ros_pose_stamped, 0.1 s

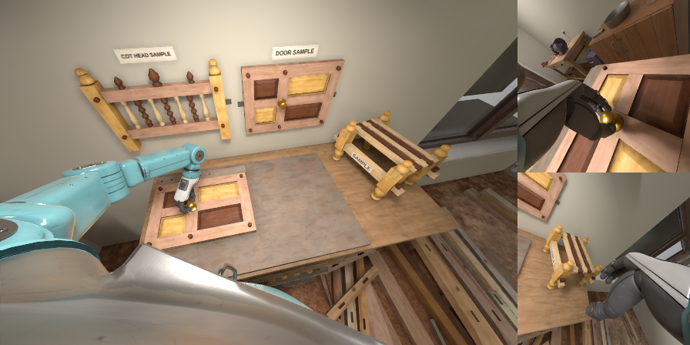R 470 -425 417, 21 -2 -98, 97 -10 21, 58, tips 15 11 125, 21 84 126, 5 84 126. L 339 410 76, 1 -1 -100, 100 -1 1, 22, tips 15 -28 124, 24 -65 125, 6 -66 125. Base. Head 19 50. Camera 93 26 704, 61 21 -77, 33 -95 0
right_pose: {position: {x: 0.4698, y: -0.4254, z: 0.4167}, orientation: {x: 0.739, y: 0.666, z: 0.070, w: 0.079}}
right_gripper: {position: 0.0583}
right_thumb: {thumb_x: 0.0155, thumb_y: 0.0106, thumb_z: 0.1245}
right_index: {index_x: 0.0213, index_y: 0.0837, index_z: 0.1256}
right_middle: {middle_x: 0.0047, middle_y: 0.0841, middle_z: 0.1258}
left_pose: {position: {x: 0.3385, y: 0.4102, z: 0.0763}, orientation: {x: 0.712, y: 0.702, z: 0.001, w: 0.005}}
left_gripper: {position: 0.0225}
left_thumb: {thumb_x: 0.0146, thumb_y: -0.0280, thumb_z: 0.1243}
left_index: {index_x: 0.0243, index_y: -0.0652, index_z: 0.1252}
left_middle: {middle_x: 0.0061, middle_y: -0.0658, middle_z: 0.1254}
base: {forward: 0.0000, left: 0.0000, turn_left: 0.000}
head: {pan: 0.333, tilt: 0.874}

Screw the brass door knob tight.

right_pose: {position: {x: 0.4697, y: -0.4258, z: 0.4166}, orientation: {x: 0.739, y: 0.666, z: 0.070, w: 0.079}}
right_gripper: {position: 0.0585}
right_thumb: {thumb_x: 0.0155, thumb_y: 0.0108, thumb_z: 0.1245}
right_index: {index_x: 0.0213, index_y: 0.0843, index_z: 0.1256}
right_middle: {middle_x: 0.0047, middle_y: 0.0843, middle_z: 0.1258}
left_pose: {position: {x: 0.3379, y: 0.4089, z: 0.0763}, orientation: {x: 0.706, y: 0.709, z: 0.001, w: 0.005}}
left_gripper: {position: 0.0077}
left_thumb: {thumb_x: 0.0146, thumb_y: -0.0330, thumb_z: 0.1233}
left_index: {index_x: 0.0233, index_y: -0.0632, index_z: 0.1252}
left_middle: {middle_x: 0.0061, middle_y: -0.0628, middle_z: 0.1244}
head: {pan: 0.332, tilt: 0.874}
